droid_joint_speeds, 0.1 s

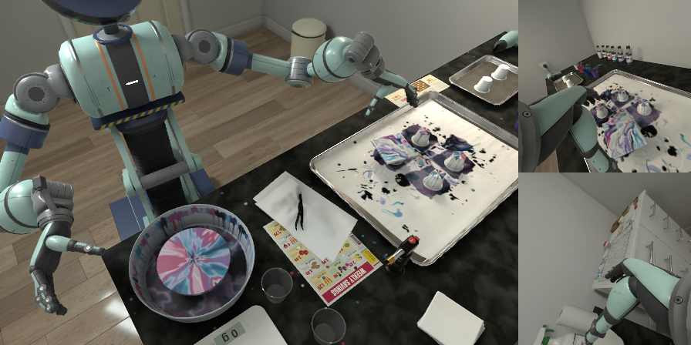R joints 30 42 -22 131 0 -71 146, 604 -251 228, 86 50 -2, 49 -85 -20, 96, tips 15 -12 123, 21 106 124, 4 106 125, -13 107 122. L joints 32 61 9 99 27 -108 68, 493 632 186, 28 -3 -96, -21 -98 -3, 96, tips 15 28 113, 21 -122 114, 4 -122 115, -13 -123 111. Torso joints 250. Camera 1005 -86 846, -57 31 -76, 48 88 0

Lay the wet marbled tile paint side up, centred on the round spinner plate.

[0.00, 0.00, 0.00, 0.00, 0.00, 0.00, 0.00, 0.00, 0.000, 0.000, 0.000, 0.000, 0.000, 0.000, 0.000, 0.000, 0.000, 0.000, 0.000, 0.000, 0.14, 0.00, -0.20, -0.10, -0.08, -0.08, 0.00, 0.00, 0.000, 0.000, 0.000, 0.000, 0.000, 0.000, 0.000, 0.000, 0.000, 0.000, 0.000, 0.000, 0.000]
